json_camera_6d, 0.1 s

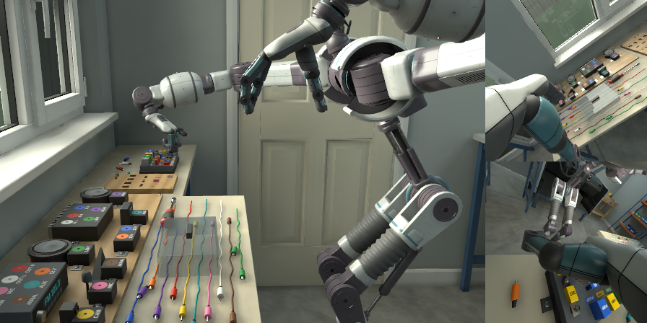R -310 -36 1938, 1 98 22, 79 13 -60, 0, tips 116 61 79, 27 76 136, 9 54 93. L 85 -114 921, 0 97 25, 100 0 -1, 119, tips 22 14 152, 30 -130 154, 6 -130 154. Base. Camera 487, 0 -97 -25
{"right": {"position": [-0.310, -0.036, 1.938], "rotation": [0.609, -0.181, 0.772, 0.793, 0.126, -0.596], "gripper": 0.000, "thumb": [0.116, 0.061, 0.079], "index": [0.027, 0.076, 0.136], "middle": [0.009, 0.054, 0.093]}, "left": {"position": [0.085, -0.114, 0.921], "rotation": [0.006, -0.250, 0.968, 1.000, 0.003, -0.006], "gripper": 0.119, "thumb": [0.022, 0.014, 0.152], "index": [0.030, -0.130, 0.154], "middle": [0.006, -0.130, 0.154]}, "base": [0.000, 0.000, 0.000]}

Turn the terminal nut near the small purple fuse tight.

{"right": {"position": [-0.307, -0.036, 1.938], "rotation": [0.199, -0.249, 0.948, 0.980, 0.026, -0.199], "gripper": 0.000, "thumb": [0.116, 0.060, 0.078], "index": [0.027, 0.076, 0.135], "middle": [0.009, 0.054, 0.093]}, "left": {"position": [0.085, -0.114, 0.921], "rotation": [0.007, -0.251, 0.968, 1.000, 0.004, -0.006], "gripper": 0.119, "thumb": [0.022, 0.014, 0.152], "index": [0.030, -0.130, 0.154], "middle": [0.006, -0.130, 0.154]}, "base": [0.000, 0.000, 0.000]}
